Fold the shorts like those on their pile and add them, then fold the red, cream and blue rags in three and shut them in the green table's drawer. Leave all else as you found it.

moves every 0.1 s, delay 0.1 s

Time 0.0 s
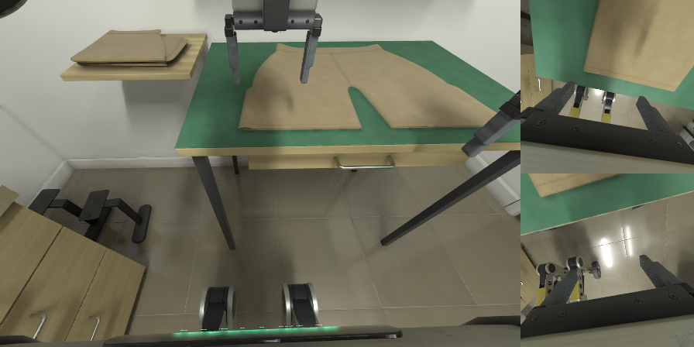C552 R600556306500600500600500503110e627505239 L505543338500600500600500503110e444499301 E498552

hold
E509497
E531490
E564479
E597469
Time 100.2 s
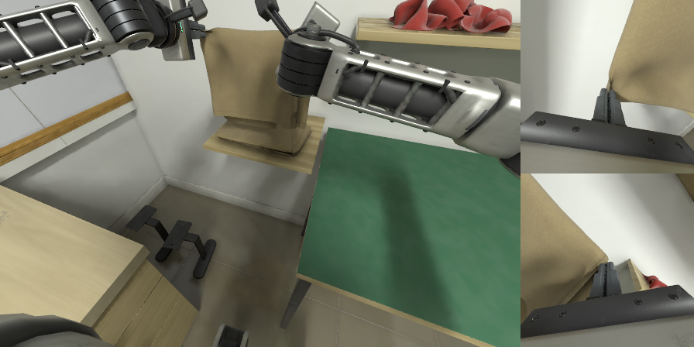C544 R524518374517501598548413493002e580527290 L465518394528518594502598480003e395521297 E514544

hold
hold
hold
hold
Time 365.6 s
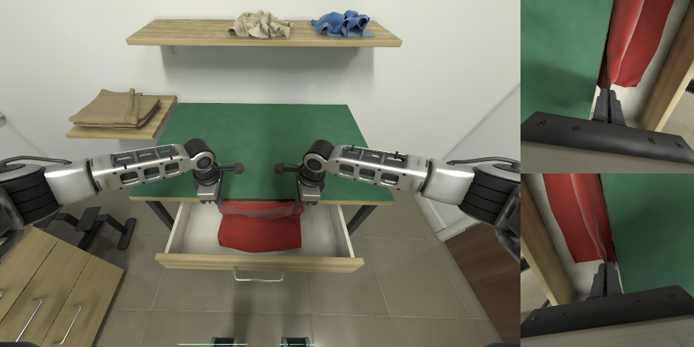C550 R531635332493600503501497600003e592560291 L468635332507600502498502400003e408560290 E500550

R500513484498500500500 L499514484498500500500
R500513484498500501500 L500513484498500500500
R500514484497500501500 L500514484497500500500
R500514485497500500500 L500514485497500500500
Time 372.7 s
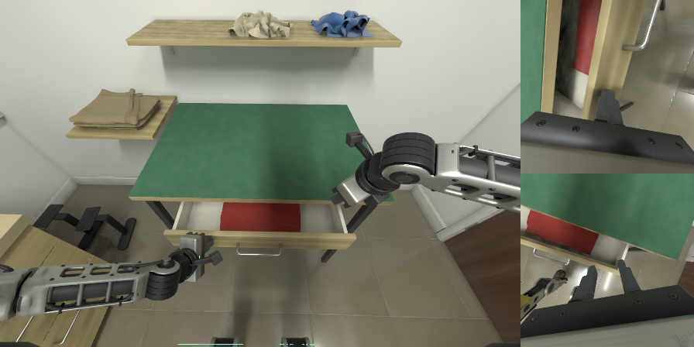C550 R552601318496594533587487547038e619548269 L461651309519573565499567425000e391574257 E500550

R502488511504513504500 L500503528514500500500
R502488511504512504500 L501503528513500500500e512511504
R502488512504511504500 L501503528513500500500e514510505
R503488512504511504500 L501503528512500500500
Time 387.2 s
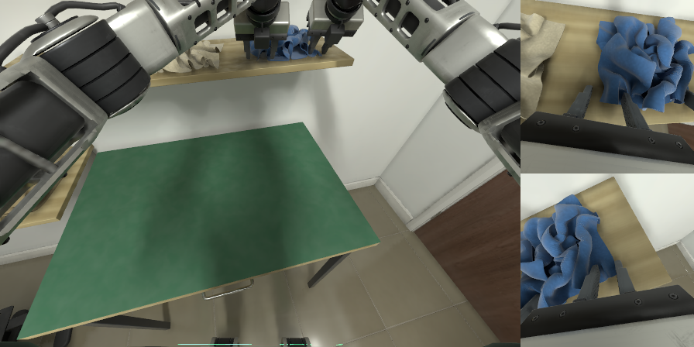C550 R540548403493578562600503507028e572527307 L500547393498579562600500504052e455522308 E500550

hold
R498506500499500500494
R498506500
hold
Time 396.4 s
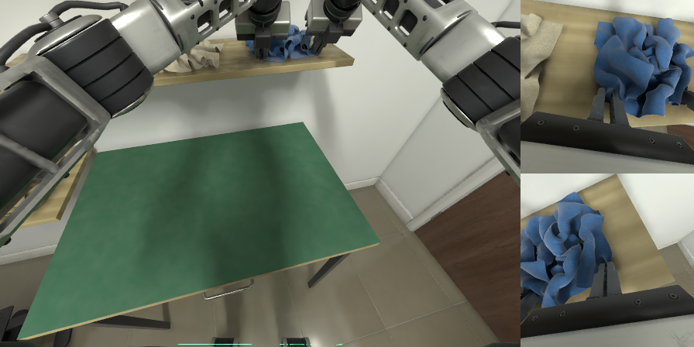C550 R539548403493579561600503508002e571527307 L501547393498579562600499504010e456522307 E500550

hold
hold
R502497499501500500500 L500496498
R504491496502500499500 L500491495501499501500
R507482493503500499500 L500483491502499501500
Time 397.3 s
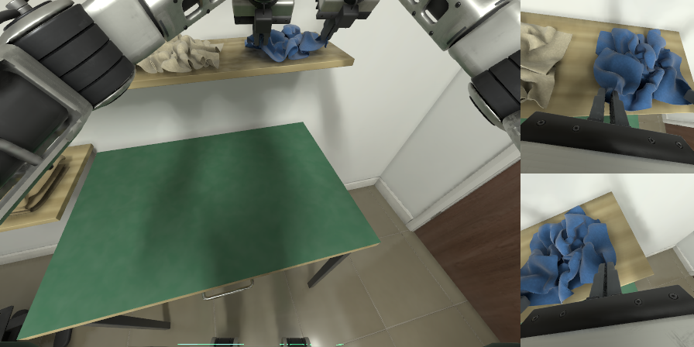C550 R543537398494575565600501508002e578525305 L501536387497576565600500504010e451520307 E500550

R509472483504500500500 L498474480504499500500
R508473482504499500500 L496474479504499500500
R508474481504499500500 L496474478504499500500
R508475480504499501500 L496474477504499500500e487487497
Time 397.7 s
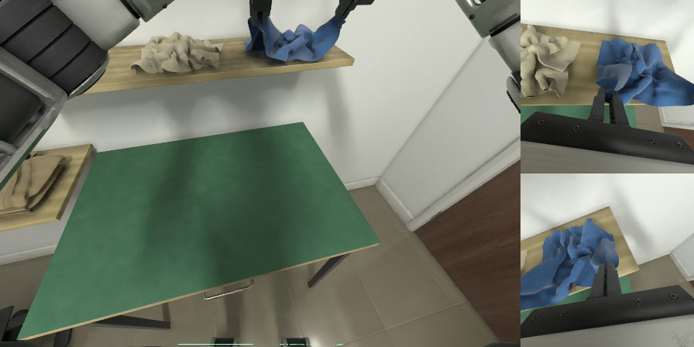C550 R547525390494571570600500509002e586523302 L500525378496571570600500505010e445516307 E500550

R508475479504499501500e517493491 L496475476504499500500
R508475478504499500500e517491490 L494476475504499501500
R507477477504499500500 L494476475504499501500
R506478478504499501500 L493477475504499500500
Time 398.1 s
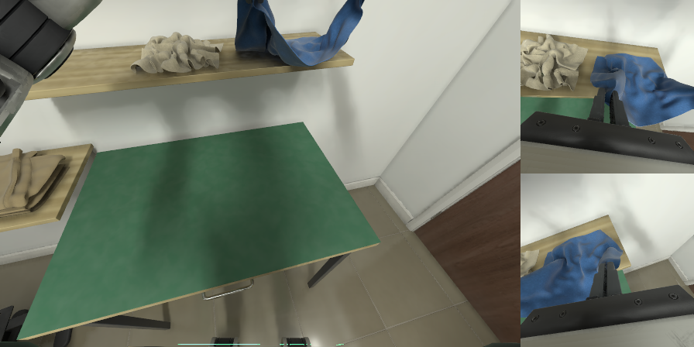C550 R550514381493566575600500510002e593520298 L497514368495566575600501506010e440511306 E500550

R507479478504499501500 L493478474504499500500
R507479477504499500500 L493479473504499500500e488482493
R505480474503499500500 L493479472503499501500e486473489
R504479471502499500500 L492479469502498501500e485469486
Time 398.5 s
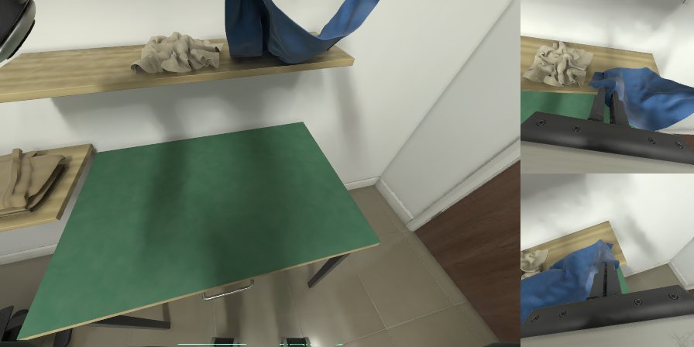C550 R553505371491561578599500511002e599519294 L495504357494561579600500508010e436506304 E500550

R503479469502499500500 L491479466502498500500e486468483
R501480469502499500500 L490480466e485469481
R499483472502499500500 L488483469501499500500e484471479
R496487478501498501500 L486487476501499500500e483476480
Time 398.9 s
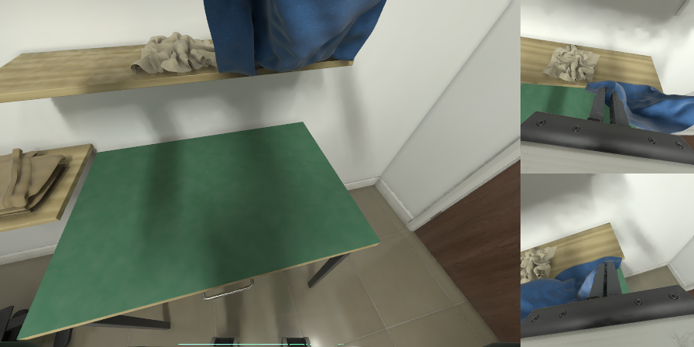C550 R554496358490559580599500513002e603516290 L491496343492559580600500510010e429493297 E500550

R494493485 L484493483501499500500e483483483
R491500493499499500500 L482501490499498500500e481490486
R486509499498498499500 L479509496497498500500e480495487
R483517504497498499500 L476516501496498500500e476497486
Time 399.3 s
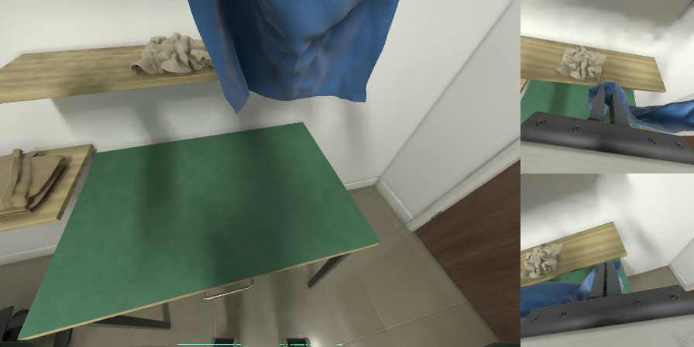C550 R551494353488559580599500515002e604514290 L484494336490559580599500512010e422485290 E500550

R480523506496498499500 L474522503496498499500e474500486
R478528506496498500500 L474528505496498499500e474508491
R478531507496498500500 L474531506496498499500e476515496
R479532509497499499500 L474532508496498500500e478518498
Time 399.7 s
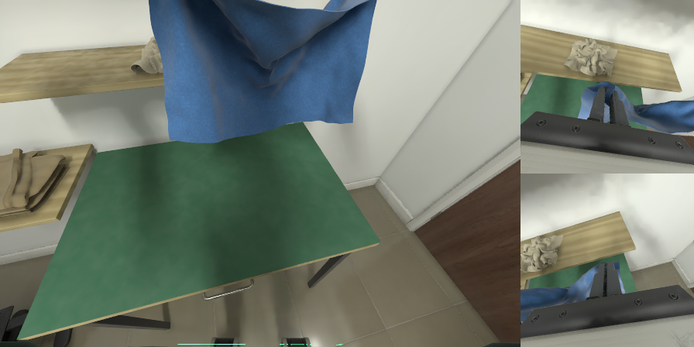C550 R542505355486563576598500518002e601517293 L473504337488563577599500515010e411486285 E500550

R479532510497499499500 L475532509496498500500
R480530510496498499500 L477530509496497499500
R483528510495498500500 L480528509496497499500
R485527511495498500500 L481527509496498499500
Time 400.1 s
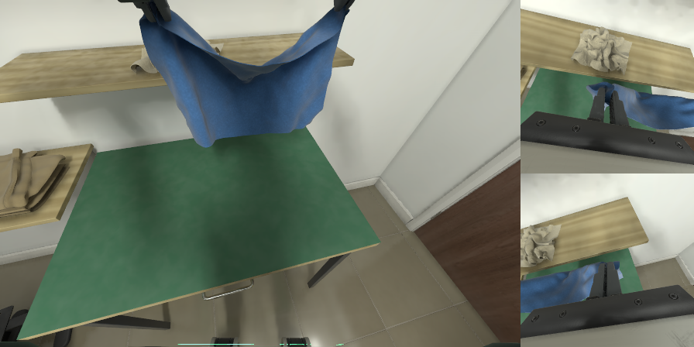C550 R534518359486568572598500520002e597522296 L463517341486568572598500519010e402494284 E500550

R485527511496498499500 L482527510495498499500
R484527512496498499500 L481527511495497499500
R486528513495498499500 L482527513495497499500
R488526514495498499500 L484526513496498499500
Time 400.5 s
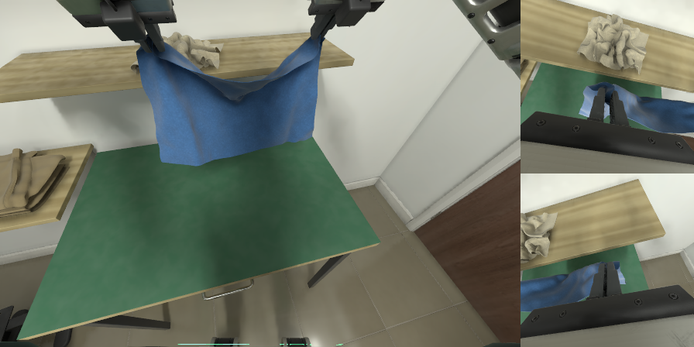C550 R527529364485572567598500522002e592526299 L455529345485573567598500522010e397501283 E500550

R489524513496498499500 L486524512496498499500
R491518510497499499500 L490518509497498500500
R494512506 L494512506498499500500
R498506503 L498506503
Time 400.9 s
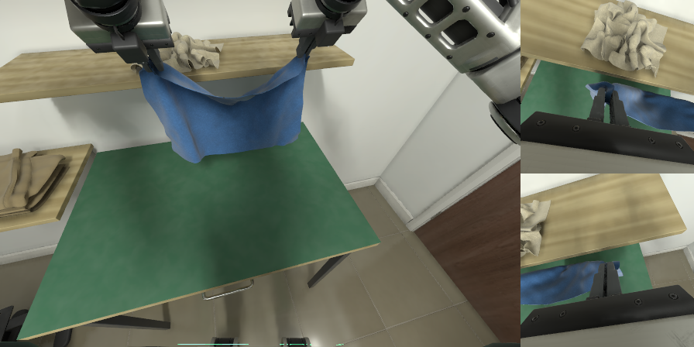C550 R523539369484576563597500524002e587530302 L449538350483576562597501525010e395506284 E500550

hold
R500499500500499500500
hold
hold
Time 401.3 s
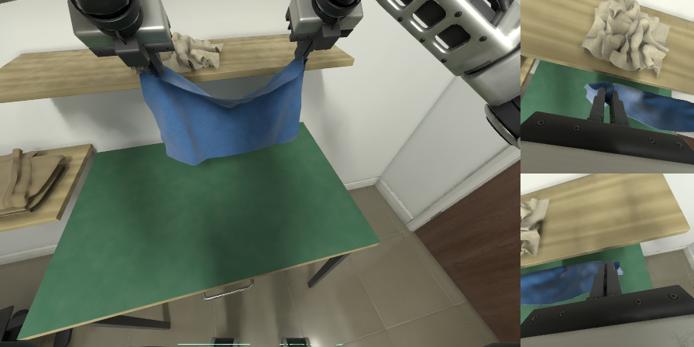C550 R523540370484577562597500525002e586530302 L449539351484577562597500525010e394507284 E500550

hold
hold
L500499500
L500499499
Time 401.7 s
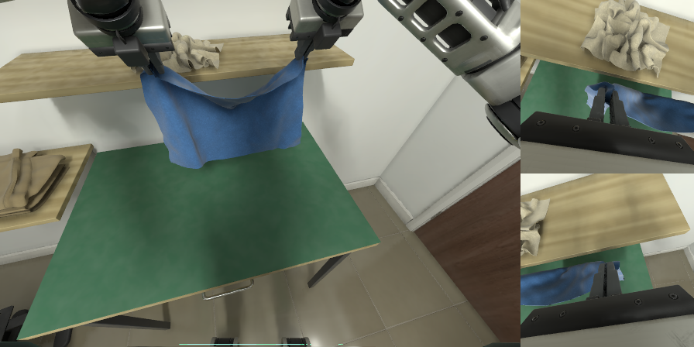C550 R523539370484576562597500525002e586530302 L449539351484577562597500525010e394507284 E500550

L500499499
hold
hold
hold
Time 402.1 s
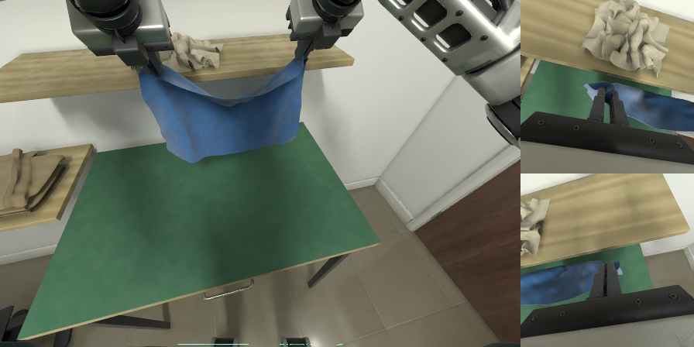C550 R523539370484576562597500525002e586530302 L449539350484577562597500525010e394507284 E500550

hold
hold
hold
hold
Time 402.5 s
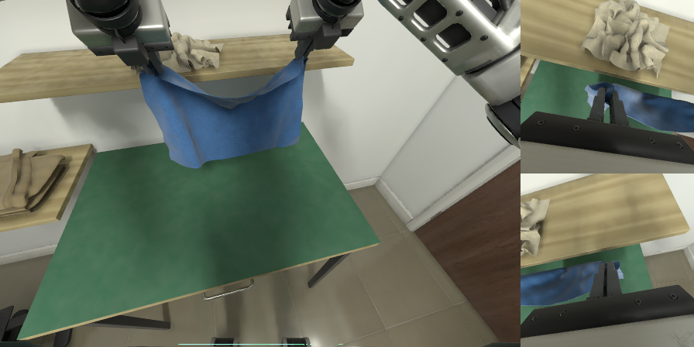C550 R523539370484576562597500525002e586530302 L449539350484577562597500525010e394507284 E500550

hold
hold
hold
hold
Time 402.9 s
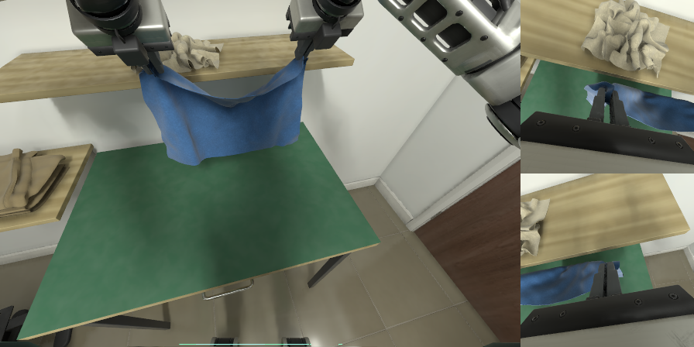C550 R523539370484576562597500525002e586530302 L449539350484577562597500525010e394507284 E500550

hold
hold
hold
hold
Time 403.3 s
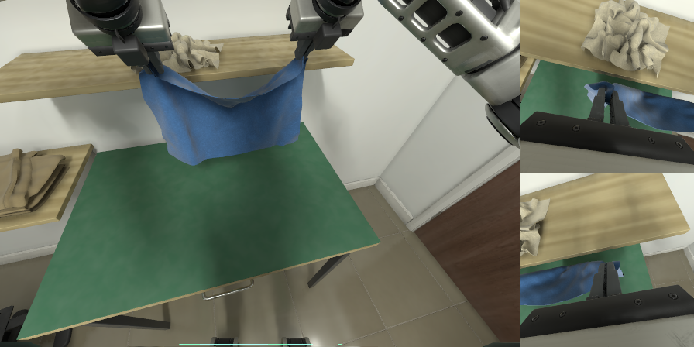C550 R523539370484576562597500525002e586530302 L449539350484577562597500525010e394507284 E500550

hold
hold
hold
hold
